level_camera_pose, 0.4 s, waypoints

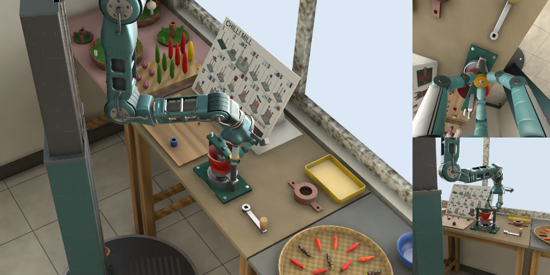R 86 1427 1455, -5 100 7, -91 -1 -41, 26, tips 0 -21 151, 18 10 152, -19 11 152. Base. Camera 1590, 0 68 73, 100 0 0
R522857614495600507409499459026t500500500i500500500m500500500 B500500500

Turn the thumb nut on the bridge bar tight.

R522857614496600507436502423029t500498500i501500500m499500500
